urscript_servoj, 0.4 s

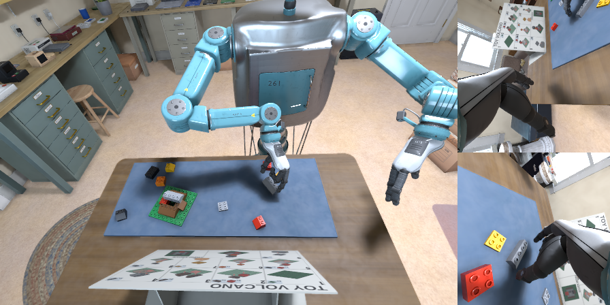R joints 79 30 -98 125 25 -89 64, 443 -86 56, 16 -30 -94, 88 47 0, 52, tips 15 1 124, 15 93 125, 7 43 74. L joints 55 47 -35 108 58 -75 -21, 561 241 156, 28 20 -94, -57 82 0, 96, tips 15 12 123, 21 -106 124, 4 -106 125. Torso joints 274. Base. Camera 884 -182 685, -68 -6 -73, 1 100 -9
servoj([1.3845, 0.5264, -1.7041, 2.1815, 0.4346, -1.5499, 1.1129]) # right
rq_move(117) # right
set_thumb([0.015, 0.001, 0.124]) # right
set_index([0.015, 0.093, 0.125]) # right
set_middle([0.007, 0.043, 0.074]) # right
servoj([0.9526, 0.8118, -0.6144, 1.8877, 1.0179, -1.3023, -0.3615]) # left
rq_move(0) # left
set_thumb([0.015, 0.012, 0.123]) # left
set_index([0.021, -0.106, 0.124]) # left
set_middle([0.004, -0.106, 0.125]) # left
set_torso([0.274])
set_base([0.000, 0.000, 0.0000])

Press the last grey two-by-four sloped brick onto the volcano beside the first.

servoj([1.3322, 0.5168, -1.7353, 2.1256, 0.3673, -1.5031, 1.1187]) # right
rq_move(149) # right
set_thumb([0.015, 0.010, 0.124]) # right
set_index([0.015, 0.085, 0.125]) # right
set_base([0.000, 0.000, 0.0004])
